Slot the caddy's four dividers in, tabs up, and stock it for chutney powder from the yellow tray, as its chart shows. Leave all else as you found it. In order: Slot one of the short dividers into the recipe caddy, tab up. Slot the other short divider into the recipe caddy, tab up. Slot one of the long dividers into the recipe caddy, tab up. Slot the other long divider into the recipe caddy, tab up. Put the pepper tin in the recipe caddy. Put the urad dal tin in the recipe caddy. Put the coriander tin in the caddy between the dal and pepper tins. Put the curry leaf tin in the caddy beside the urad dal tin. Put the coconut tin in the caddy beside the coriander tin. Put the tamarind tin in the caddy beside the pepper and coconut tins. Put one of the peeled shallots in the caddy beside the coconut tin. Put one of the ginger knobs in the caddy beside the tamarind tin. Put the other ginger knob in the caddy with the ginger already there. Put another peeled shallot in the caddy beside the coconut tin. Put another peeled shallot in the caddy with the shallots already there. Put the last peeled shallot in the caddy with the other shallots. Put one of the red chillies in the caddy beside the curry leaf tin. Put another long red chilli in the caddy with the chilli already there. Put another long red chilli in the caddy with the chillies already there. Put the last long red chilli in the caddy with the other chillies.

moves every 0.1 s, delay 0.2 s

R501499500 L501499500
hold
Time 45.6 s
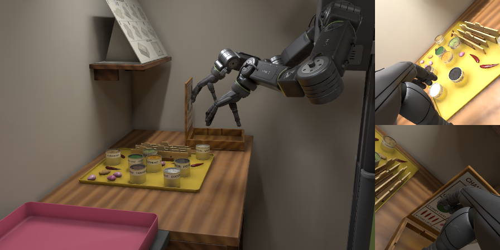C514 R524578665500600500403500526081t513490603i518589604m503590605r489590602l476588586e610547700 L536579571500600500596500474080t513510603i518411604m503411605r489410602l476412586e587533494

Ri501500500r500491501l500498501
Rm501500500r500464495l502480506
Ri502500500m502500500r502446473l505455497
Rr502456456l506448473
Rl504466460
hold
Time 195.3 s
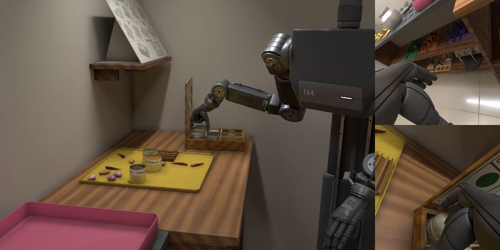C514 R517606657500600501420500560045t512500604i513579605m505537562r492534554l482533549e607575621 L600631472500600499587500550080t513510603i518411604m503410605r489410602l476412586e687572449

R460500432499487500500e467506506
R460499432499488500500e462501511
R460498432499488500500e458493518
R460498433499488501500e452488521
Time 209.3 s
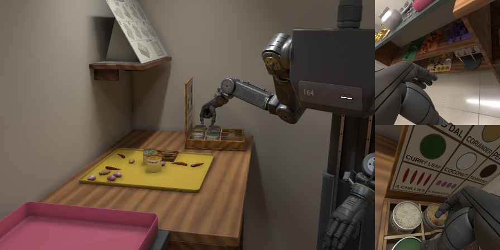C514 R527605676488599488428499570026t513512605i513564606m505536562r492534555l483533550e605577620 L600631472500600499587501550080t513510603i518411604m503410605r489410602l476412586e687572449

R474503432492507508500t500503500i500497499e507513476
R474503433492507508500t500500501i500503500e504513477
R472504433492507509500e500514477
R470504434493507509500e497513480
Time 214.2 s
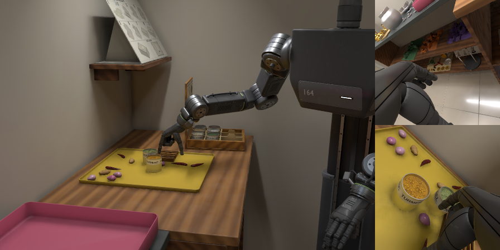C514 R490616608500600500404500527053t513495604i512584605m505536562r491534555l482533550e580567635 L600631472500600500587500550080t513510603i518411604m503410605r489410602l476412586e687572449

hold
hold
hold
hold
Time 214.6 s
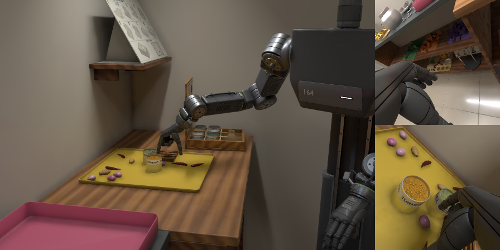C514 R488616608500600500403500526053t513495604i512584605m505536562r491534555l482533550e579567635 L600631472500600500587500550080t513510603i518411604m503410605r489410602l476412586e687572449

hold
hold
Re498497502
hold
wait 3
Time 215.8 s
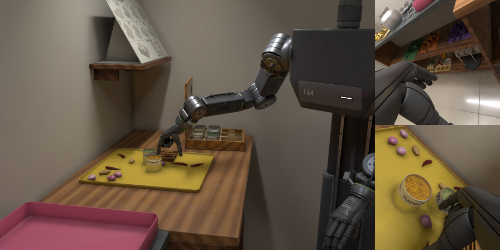C514 R488618608500600500403500526053t513495604i512584605m505536562r491534555l482533550e579567635 L600631472500600499587500550080t513510603i518411604m503410605r489410602l476412586e687572449

R501518500
R503510499
R505505499
R506501498
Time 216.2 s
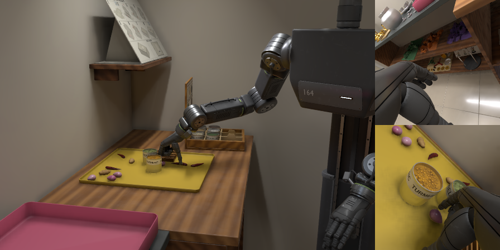C514 R488626607500600500403500526053t513495604i512584605m505536562r491534555l482533550e579570632 L600631472500600499587500550080t513510603i518411604m503410605r489410602l476412586e687572449

R506500498
R506499498
R507500498
R508500498
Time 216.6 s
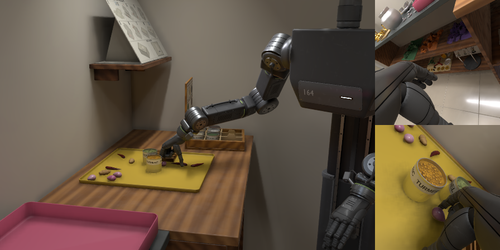C514 R490627607500600500403500526053t513495604i512584605m505536562r491534555l482533550e580570632 L600631472500600499587500550080t513510603i518411604m503410605r489410602l476412586e687572449

R508499498
R505496499
R501489500
R498475501e496489509
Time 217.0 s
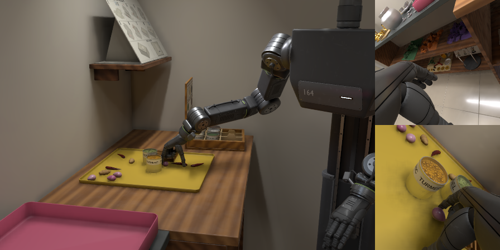C514 R492627606500600500403500526053t513495604i512584605m505536562r491534555l482533550e582571632 L600631472500600500587500550080t513510603i518411604m503410605r489410602l476412586e687572449

R497463501e494484512
R497466500
R499478500
hold
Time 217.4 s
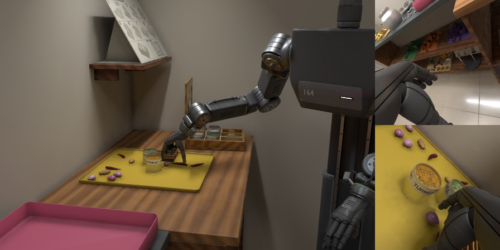C514 R492621607500600500403500526053t513495604i512584605m505536562r491534555l482533550e582568634 L600631472500600500587500550080t513510603i518411604m503410605r489410602l476412586e687572449

hold
hold
hold
R495495501500504500500t500503500i500498500
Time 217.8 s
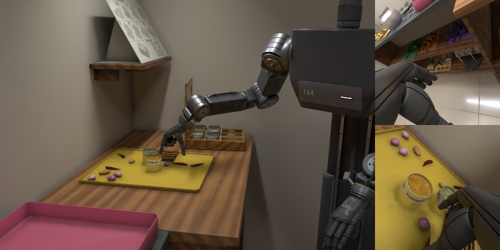C514 R491616607500600500403500526053t513495604i512584605m505536562r491534555l482533550e581566635 L600631472500600500587500550080t513510603i518411604m503410605r489410602l476412586e687572449

R489491503500507500500t500509500i500492500
R484488503500509500500t500512500i500489500
R484488503500510500500t500511500i500490500
R488491502t500511500i500490500
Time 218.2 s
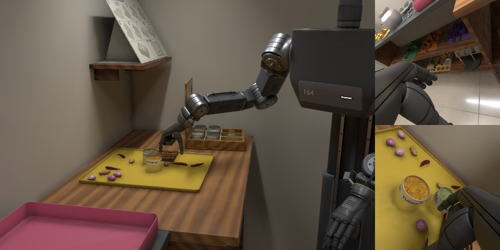C514 R490614607500600500405500530045t513500605i513578606m505536562r491534555l482533550e580566635 L600631472500600499587501550080t513510603i518411604m503410605r489410602l476412586e687572449

Rt500501500i500499500
Rt500505500i500496500r500500499l500500499
Rt499500500r501500500l500499500
Rt500503500i500496500
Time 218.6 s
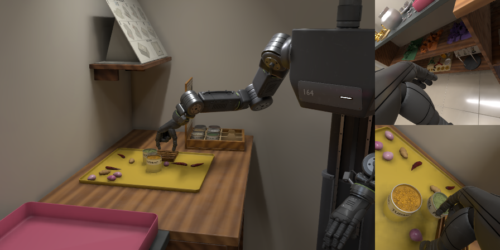C514 R486612608500600500407500537031t513510605i513570606m505536562r491534555l482533550e576568634 L600631472500600500587500550080t513510603i518411604m503410605r489410602l476412586e687572449

Rt500504500i500496500r500500501
Rt500502500
Rt501508499i501491499m500500499r500500499l500501499
Rt500500499i500498500m500500501r500501500l500501500
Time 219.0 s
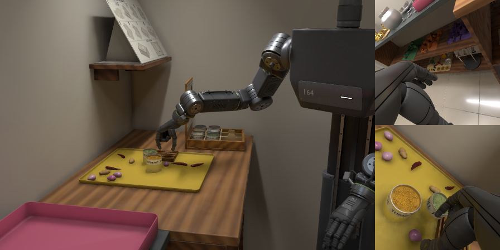C514 R486612608500600500407500537025t513513605i513565606m505536562r492534555l482532550e575568634 L600631472500600500587500550080t513510603i518411604m503410605r489410602l476412586e687572449

Rt500501500i500501500r500501500
Rm500500501r500500501
hold
hold
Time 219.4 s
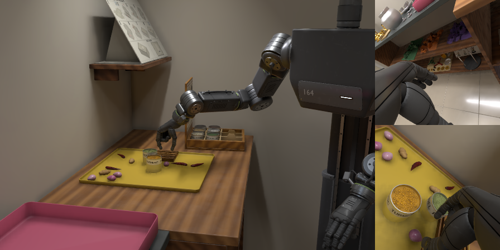C514 R486612608500600500407500537022t513515604i513563606m505536563r492534555l482533550e575568634 L600631472500600500587500550080t513510603i518411604m503410605r489410602l476412586e687572449

R501515500
R501529500
R501536500
R500534500
R500528499e500508494
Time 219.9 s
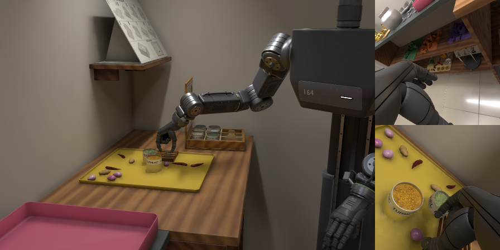C514 R486615608500600500407500537022t513515605i513564606m505536563r492534556l482533550e576569633 L600631472500600500587500550080t513510603i518411604m503410605r489410602l476412586e687572449

R501521499
R501513499
hold
hold
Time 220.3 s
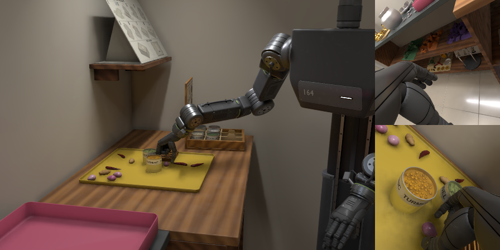C514 R486625608500600500407500537022t513515605i513564606m505536563r492534556l482533550e576572631 L600631472500600500587500550080t513510603i518411604m503410605r489410602l476412586e687572449

hold
hold
Rt500504500i500497500
Rt500506500i500494500
hold
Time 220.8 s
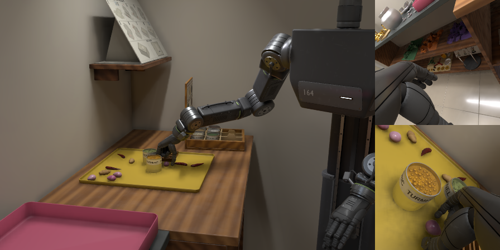C514 R486627608500600500407500537022t513515605i513564606m505536563r492534556l482533550e576572630 L600631472500600499587500550080t513510603i518411604m503410605r489410602l476412586e687572449

Rt500505500i500494500
Rt500504500i500494500
Rt500504500i500494500
Rt499504500i500494500
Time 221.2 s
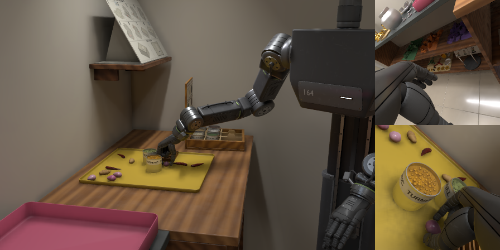C514 R486627608500600500407500537012t513522605i513557606m505536563r492534556l482533550e576572630 L600631472500600500587500550080t513510603i518411604m503410605r489410602l476412586e687572449

Rt500501499i500497499
Rt500505499i501493498m500500499r500500498l501500499
Rt501507498i501493497m500500497l501500498
Rt501508498i501493498r500500497
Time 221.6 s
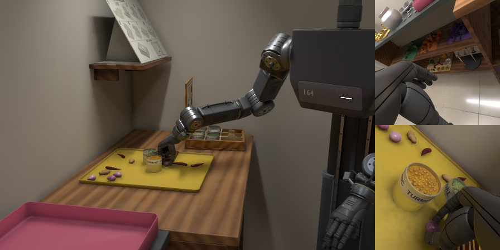C514 R486627608500600500407500537009t513523605i513553606m505536563r492534556l482533550e576572630 L600631472500600500587500550080t513510603i518411604m503410605r489410602l476412586e687572449

Rt501508498m500500497l500500498
R500497500m500500497r500500498l500500498
R502489502r500500498l500500498
R506481506
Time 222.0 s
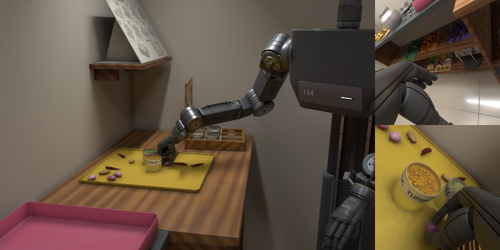C514 R486627608500600500407500537008t513524604i513553605m505536559r492534553l482533548e576572630 L600631472500600500587500550080t513510603i518411604m503410605r489410602l476412586e687572449

R517478518500497500500m500500498r500500498l500500498
R529480531500495500500
R539482542500493500500e551479512
R544482548500493500500m500501498r500501499l500501499e560486502
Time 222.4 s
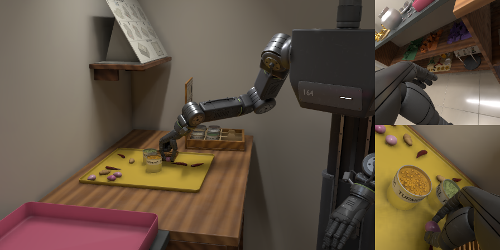C514 R488622611500600500407500536008t513524604i513553605m506537557r492534551l482533546e578570632 L600631472500600500587500550080t513510603i518411604m503410605r489410602l476412586e687572449

R546483550500492500500e563492493
R547483551501492500500e561495486
R548485552501492500500e557497482
R548485553501493501500e551498479
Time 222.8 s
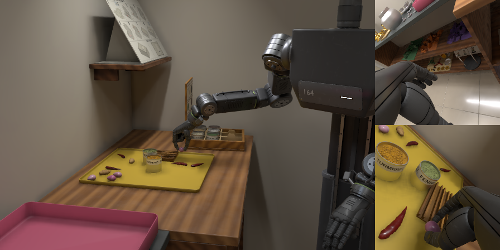C514 R501617625500600499404501528008t513524604i513553605m506537555r492535550l482534544e595565634 L600631472500600499587500550080t513510603i518411604m503410605r489410602l476412586e687572449

R549487553501494500500e544501477
R548488553501495500500e536504476
R549489552501495500500e528508475
R548491552500496500500e520513475
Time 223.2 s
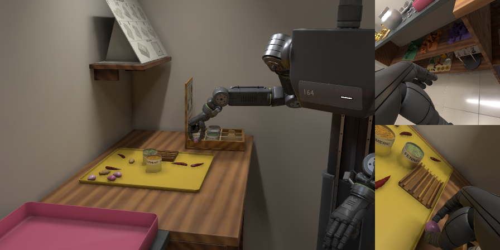C514 R516612641500600500402500521008t513524604i513553605m506538555r492535549l482534544e611564629 L600631472500600500587500550080t513510603i518411604m503410605r489410602l476412586e687572449

R548492551500496500500e513514478
R548493551e509509485
R549494552501497500500e504506490
R549494552e503499498
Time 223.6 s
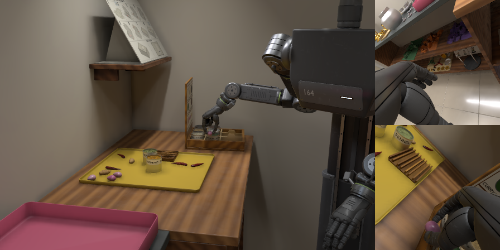C514 R531609658500600500401500516008t513524604i513553605m506538554r492535549l482534544e619567621 L600631472500600500587501550080t513510603i518411604m503410605r489410602l476412586e687572449

R548495551e503493504
R546497549500499500500e502489509
R536505538
R524514526500499499500
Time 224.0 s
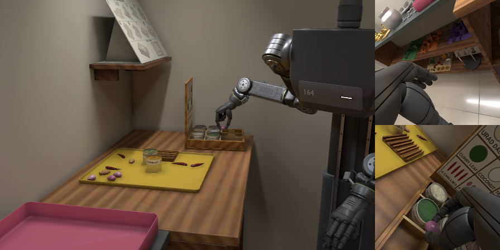C514 R547608674499600500401499514008t513524604i513553605m506538554r492535549l482534544e620568619 L600631472500600499587501550080t513510603i518411604m503410605r489410602l476412586e687572449

R512514514
R505510506
hold
hold
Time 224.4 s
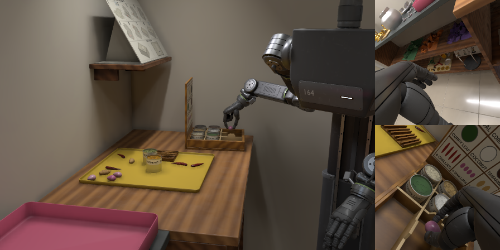C514 R555611682500600499401500513008t513524604i513553605m506538554r492535549l482534544e620566621 L600631472500600499587501550080t513510603i518411604m503410605r489410602l476412586e687572449

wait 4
R499500499
hold
hold
R499511499
R499522499
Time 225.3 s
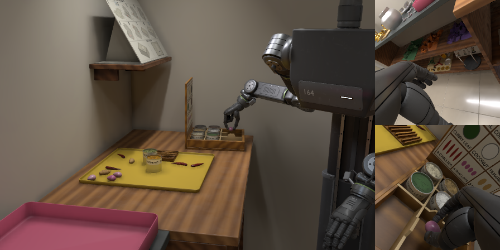C514 R555612682500600500401500513008t513524604i513553605m506538554r492535549l482534544e619566621 L600631472500600499587501550080t513510603i518411604m503410605r489410602l476412586e687572449

R499529499
R499529499
R499524500
R499519499
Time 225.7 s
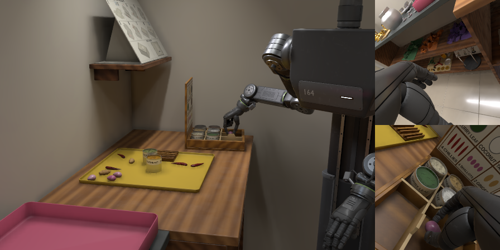C514 R555618682500600499401500513008t513524604i513553605m506538554r492535549l482534544e618568621 L600631472500600499587501550080t513510603i518411604m503410605r489410602l476412586e687572449

R499514499
R500512499
R499508500
hold
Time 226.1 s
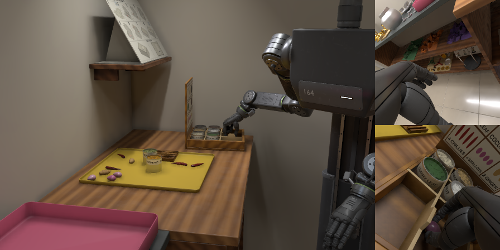C514 R555624682500600500401500513008t513524604i513553605m506538554r492535549l482534544e616570620 L600631472500600499587501550080t513510603i518411604m503410605r489410602l476412586e687572449

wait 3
R500500499t501503499i501497499
Rt501500500i500499500
R500499499t500499500i500501500
R500497499t500498500i500502500
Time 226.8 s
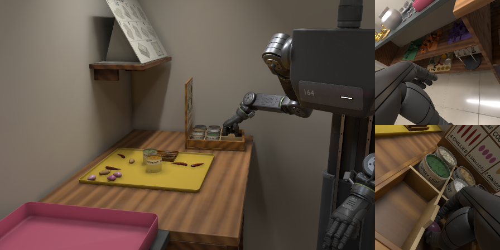C514 R554625682500600500401500513009t513524604i513553605m506538554r492535549l482534544e615571620 L600631472500600499587501550080t513510603i518411604m503410605r489410602l476412586e687572449

R500490500t500498500i500502500
R500482500t500497500i500503500
R500475500i500504500m500500502r500500502l500500501
R499472499m500499504r500499502l500500502
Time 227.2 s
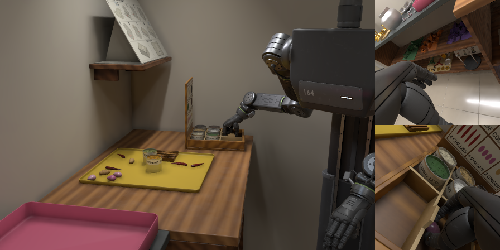C514 R555625682500600500401500513012t513522604i513555605m506538554r492535549l482534544e616571620 L600631472500600499587501550080t513510603i518411604m503410605r489410602l476412586e687572449

R497470497m500500505r500498503l500500503
R493470492m500500505r500499503
R481475480m500500504r500500502
R469483466500499500500m500500502r500501503l500499503
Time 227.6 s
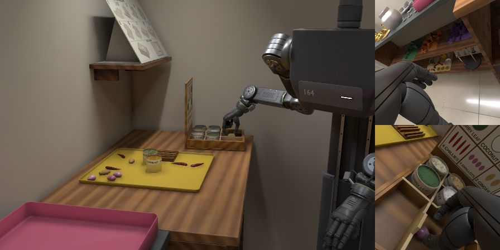C514 R554617682500600500401500513015t513520604i513559605m506537558r492534552l482534546e618568621 L600631472500600499587501550080t513510603i518411604m503410605r489410602l476412586e687572449

R458489455m500500501
R452493449500498501500e493514492
R448495448500498501500e487516494
R445496448500498501500m500500501e481517496
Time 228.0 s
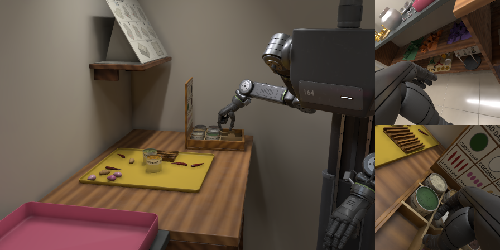C514 R547610674501600500401501513016t513520604i513559605m506537561r492534555l482533549e620567620 L600631472500600499587501550080t513510603i518411604m503410605r489410602l476412586e687572449

R443497451500498501500e475517500
R441498453e469517503
R439500456499498500500e462517505
R437500459500498500500e459510512
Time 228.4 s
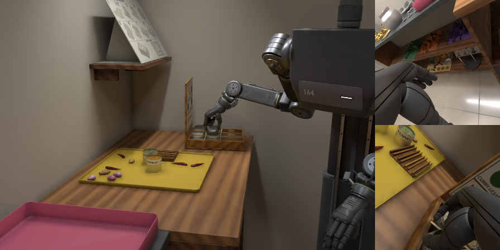C514 R530609659500600501401500511016t513520604i513559605m506537562r492534555l482533550e615572618 L600631472500600499587501550080t513510603i518411604m503410605r489410602l476412586e687572449

R435501462500498500500e456504517
R434501465500498501500e452503516
R434502467500498501500
R434502468500498501500
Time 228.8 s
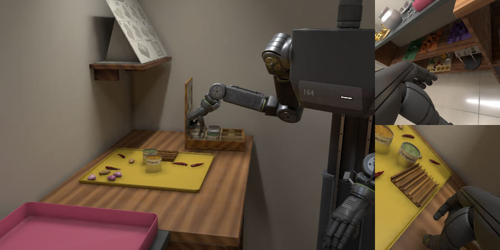C514 R511609646501600500400500509016t513520604i513559605m506537562r492534556l482533550e603576621 L600631472500600499587501550080t513510603i518411604m503410605r489410602l476412586e687572449

R433503468
R433503468500498500500
R433502468
R433502468500498501500
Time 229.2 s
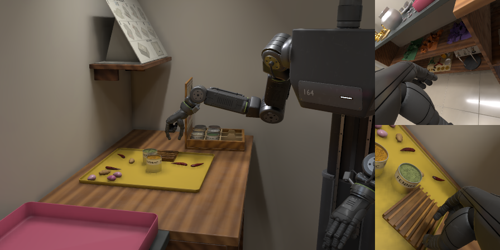C514 R490610636500600500400500507016t513520604i513559605m506537562r492534556l482533550e585578625 L600631472500600499587501550080t513510603i518411604m503410605r489410602l476412586e687572449

R433502469
R436502470500498501500
R443502474
R454501478
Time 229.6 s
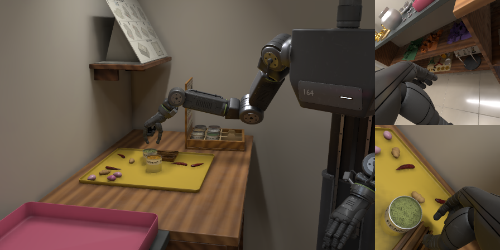C514 R469612626500600500400500505016t513520604i513559605m506537562r492534556l482533550e565578623 L600631472500600499587500550080t513510603i518411604m503410605r489410602l476412586e687572449

R470500486
hold
hold
hold
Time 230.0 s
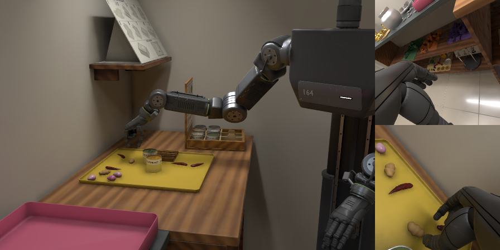C514 R453612619500600500400500504016t513520604i513559605m506537562r492534556l482533550e550575619 L600631472500600499587500550080t513510603i518411604m503410605r489410602l476412586e687572449

hold
hold
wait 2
R502499500
hold
